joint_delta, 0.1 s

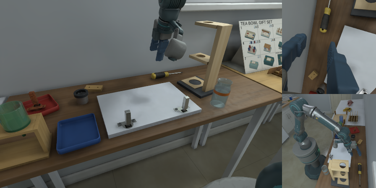R joints 19 25 98 1 37 -99, 628 -201 149, 32 -10 -94, -93 15 -34, 55. Torso joints 55. Base. Camera 88 210 378, 73 -43 -53, -50 -86 1

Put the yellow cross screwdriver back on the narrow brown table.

done
